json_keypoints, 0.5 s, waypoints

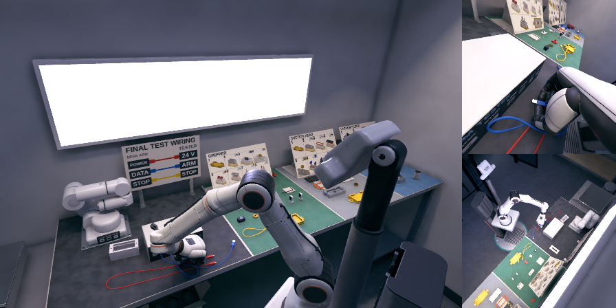R 570 100 1, 21 -4 -98, -18 -98 0, 1, tips 24 50 154, 25 83 156, 9 62 105, -14 57 93, -30 56 84. Base. Camera -119 620 921, 60 -68 -42, -75 -67 2
{"arm": {"points": [544.9, 104.4, 118.6, 572.2, 110.0, 1.4, 568.4, 89.1, 1.5], "thumb": [24.1, 49.7, 154.3], "index": [25.5, 82.9, 156.4], "middle": [9.3, 61.6, 105.0], "ring": [-14.1, 57.1, 93.3], "little": [-30.4, 55.6, 84.2]}, "base": [0.0, 0.0, 0.000]}

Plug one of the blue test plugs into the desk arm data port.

{"arm": {"points": [544.6, 104.1, 152.1, 571.8, 108.8, 34.9, 568.2, 89.2, 35.0], "thumb": [25.6, 58.1, 150.4], "index": [26.9, 75.0, 153.3], "middle": [9.3, 60.9, 96.3], "ring": [-13.9, 58.0, 85.2], "little": [-29.0, 56.6, 77.2]}}
